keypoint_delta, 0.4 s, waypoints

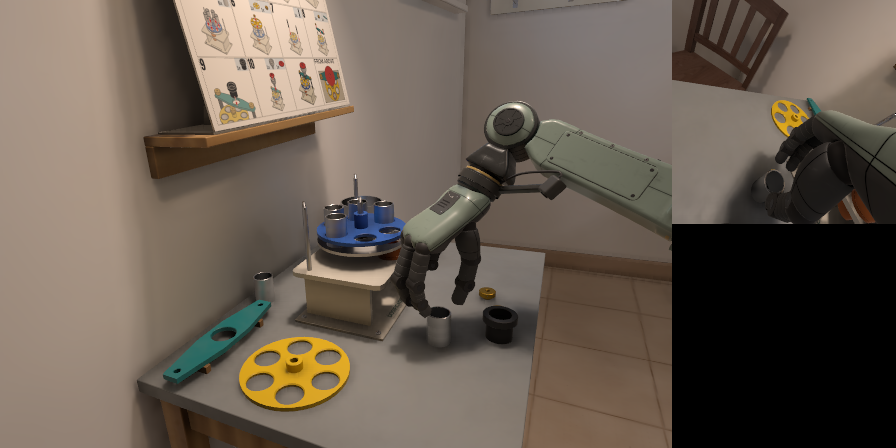R 135 323 580, 0 100 0, -96 0 -28, 41, tips 19 26 148, 31 86 150, 8 87 150, -14 49 80. Camera 397, -2 32 95, 100 6 0

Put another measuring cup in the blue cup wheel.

R500515500494500498506500502t500504500i500495500m500495500r500500500
